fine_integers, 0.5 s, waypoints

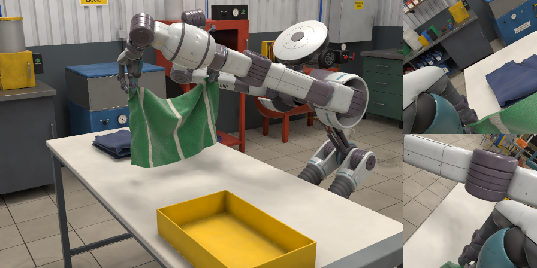R 585 -85 362, -2 -4 -100, 1 100 -4, 0, tips 21 42 155, 32 61 154, 5 60 154. L 946 -95 358, 0 -5 -100, -13 99 -5, 0, tips 21 -48 153, 32 -63 155, 6 -63 154. Base. Camera 1621 1391 658, -53 -80 -29, -83 55 -1
58454,-8487,36173,-212,-31245,657,0,2103,4190,15476,3151,6068,15435,519,5998,15446,94626,-9451,35824,1979,-31274,848,0,2054,-4780,15345,3203,-6325,15523,615,-6273,15370,0,0,0

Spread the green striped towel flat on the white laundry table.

58390,-8457,36222,-211,-31255,673,0,2508,7754,14098,2809,4158,14593,660,5083,14942,94558,-9433,35891,1977,-31273,856,0,2501,-7730,14109,2812,-4176,14558,666,-5537,14971,162,-698,0
